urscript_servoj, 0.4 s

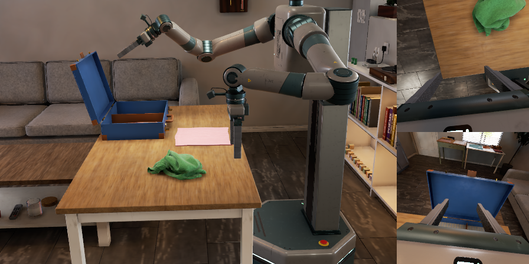R joints 65 25 -44 92 23 -80 41, 869 -190 391, 84 0 -54, 0 -100 0, 85. L joints -24 72 22 120 74 -96 22, 374 554 155, 0 0 -100, 0 -100 0, 128. Torso joints 738. Base. Camera 515 2003 701, -1 -95 -32, -100 2 -2
servoj([1.1288, 0.4337, -0.7718, 1.6142, 0.4044, -1.4041, 0.7214]) # right
rq_move(86) # right
servoj([-0.4228, 1.2550, 0.3922, 2.0981, 1.2975, -1.6716, 0.3876]) # left
rq_move(0) # left
set_torso([0.738])
set_base([0.000, 0.000, 0.0000])

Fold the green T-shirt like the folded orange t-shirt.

servoj([1.1069, 0.4326, -0.7695, 1.8227, 0.5462, -1.7401, 0.8149]) # right
set_base([0.000, 0.000, 0.0001])
